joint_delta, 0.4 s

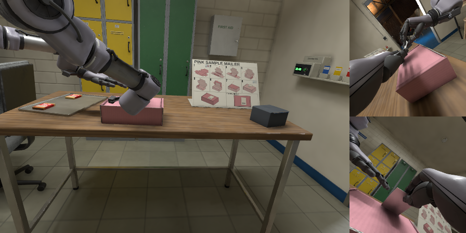R joints 12 -4 51 123 -53 -134, 526 14 948, 64 60 -48, 35 32 88, 0, tips 15 43 124, 21 53 125, 5 54 125, -12 43 56, -28 40 51. L joints -1 4 84 58 -51 -71, 465 157 886, 24 -26 -93, -64 68 -36, 29, tips 55 -104 75, 30 -143 97, 5 -153 102, -20 -145 97, -44 -122 85. Torso joints 669. Base. Camera 32 -588 1097, 74 59 -33, 64 -76 6

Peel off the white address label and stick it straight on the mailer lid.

R490500511447535531500t502510497i499490496m500495497r500500500l500499501 L500500500500500500501t500500500i500500500m500500500r500500501l500500500 B500500500
